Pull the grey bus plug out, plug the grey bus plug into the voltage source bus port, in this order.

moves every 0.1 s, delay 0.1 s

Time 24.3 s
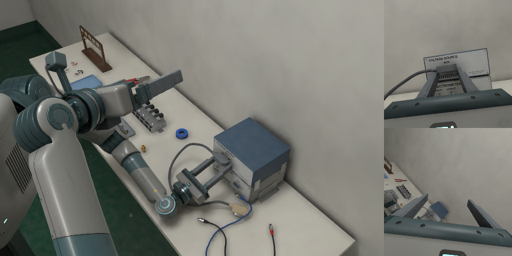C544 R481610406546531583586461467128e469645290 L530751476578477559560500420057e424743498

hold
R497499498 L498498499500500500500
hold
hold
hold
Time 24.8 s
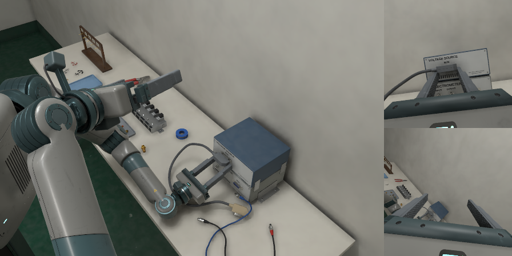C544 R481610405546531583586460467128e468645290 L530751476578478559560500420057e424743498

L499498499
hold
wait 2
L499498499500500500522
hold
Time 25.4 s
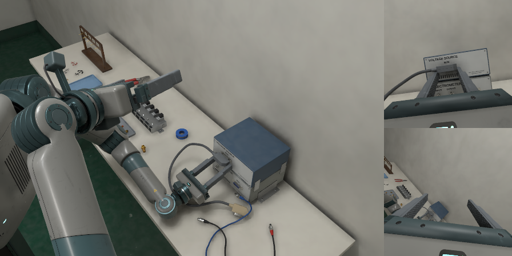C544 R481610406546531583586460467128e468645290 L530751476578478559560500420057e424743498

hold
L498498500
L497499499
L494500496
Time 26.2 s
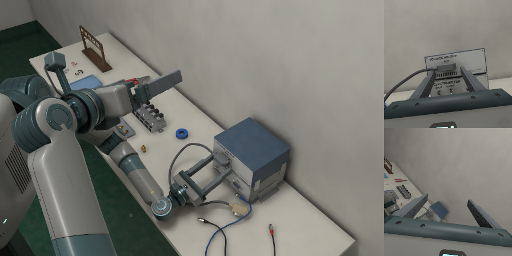C544 R481610406546531583586460467128e468645290 L527752473578481559560500420079e422744498

L463485472493500509500
L465469474493500509500
L469455476494500508500e488509489
L474445480495500507500e485514480
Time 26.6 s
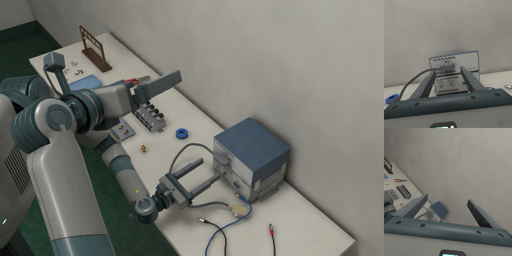C544 R481610405546531583586460467128e468646290 L516747465580493560560500420079e417746496

L477441483496500505500e485517472
L481444487497500504500e486518467
L485453491498499502500e492514470
L491468495499499501500e497509479
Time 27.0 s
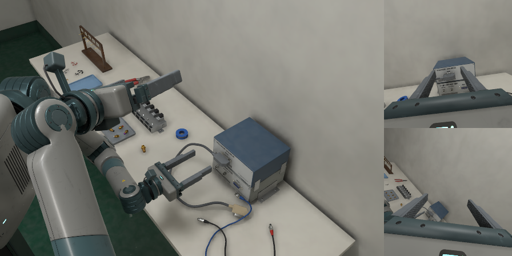C544 R481610405546531583586460467128e468646290 L509730459580502559559501420079e412751490

hold
hold
hold
hold
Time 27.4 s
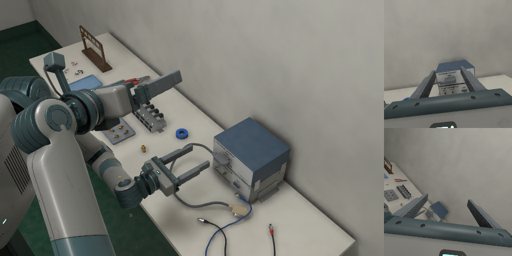C544 R481610405546531583586461467128e468646290 L507724459580503560560501420079e411753485

hold
hold
hold
hold
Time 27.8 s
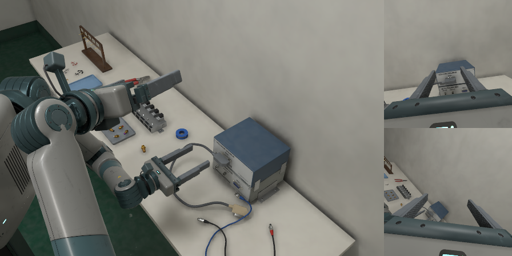C544 R481610405546531583586460467128e468646290 L507724458580503560560500420079e411753485

hold
hold
hold
hold
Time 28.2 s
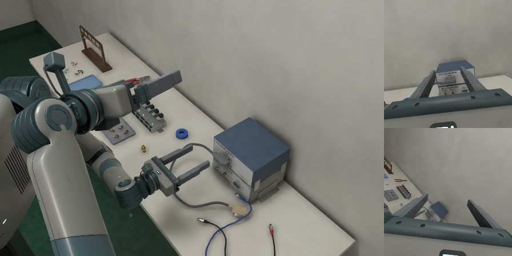C544 R481610405546531583586460467128e468646290 L507724458580503560560500420079e411753485

done
